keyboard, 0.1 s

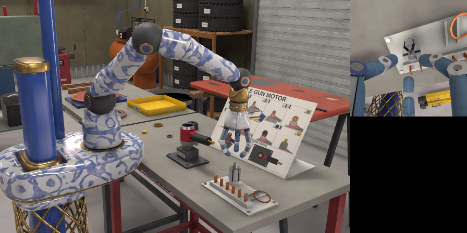R 209 507 1225, 0 100 0, -24 0 -97, 37, tips 0 -27 147, 23 13 146, -23 13 146. Base. Camera 637, 0 30 95, 100 0 0

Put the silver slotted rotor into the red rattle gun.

> f12 s3 x6 thumb 0 4 0 index -4 -2 -1 middle 4 -2 -1
